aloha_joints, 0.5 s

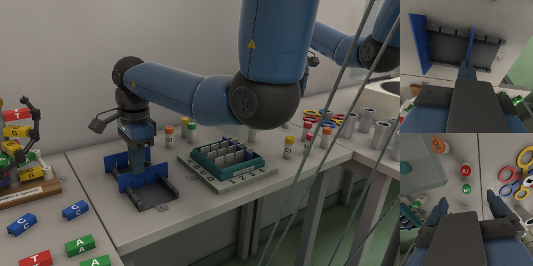R joints 14 8 92 0 -100 -14, 477 -313 124, 0 0 -100, 0 -100 0, 94. L joints 13 -5 96 0 -91 -103, 393 287 61, 0 0 -100, -100 0 0, 2. Torso joints 819. Base. Camera -217 525 452, 75 -51 -42, -55 -84 3
[0.224, -0.093, 1.674, -0.002, -1.581, -1.799, 0.02, 0.241, 0.147, 1.597, 0.000, -1.745, -0.241, 1.00, 0.819, 0.000, 0.000, 0.000]

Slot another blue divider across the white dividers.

[0.214, -0.101, 1.869, -0.003, -1.766, -1.780, 0.00, 0.241, 0.147, 1.598, 0.000, -1.745, -0.241, 1.00, 0.819, 0.000, 0.000, 0.000]
